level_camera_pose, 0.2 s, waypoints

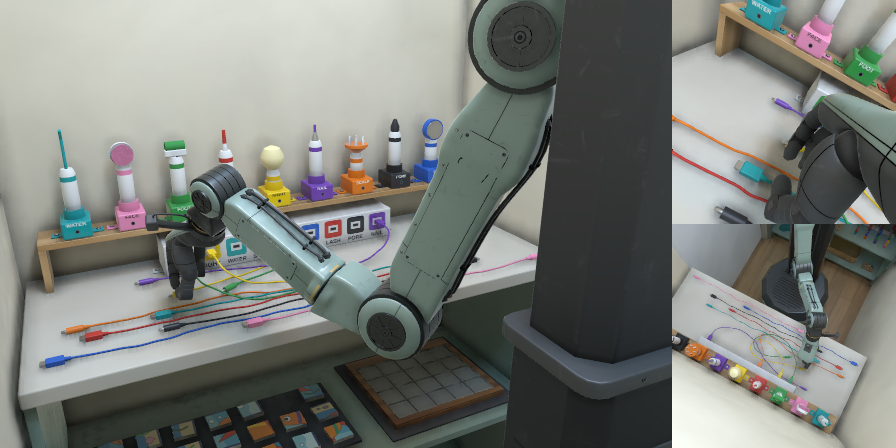R -297 492 973, -17 98 -8, -42 0 91, 11, tips 22 35 129, 23 77 130, 8 52 89, -13 48 79. Base. Camera 533, -1 35 94, 100 2 0
R426623493483598492458500591011t500500500i500500500m500500500r500500500 B500500500

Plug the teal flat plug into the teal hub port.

hold
